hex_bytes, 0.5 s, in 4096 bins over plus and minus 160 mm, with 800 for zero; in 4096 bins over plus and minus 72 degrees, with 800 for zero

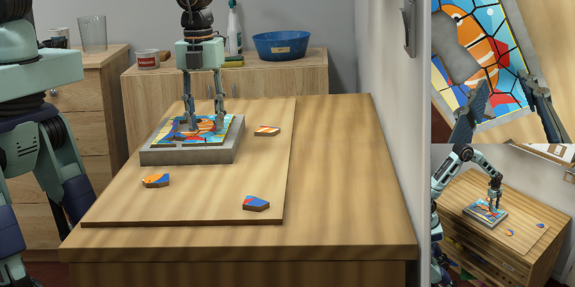R -53 406 1533, 0 100 0, 96 0 -29, 51. Base. Camera 491, -2 29 96, 100 7 0

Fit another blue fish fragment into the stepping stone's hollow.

8017FE70B800800800A19800800800
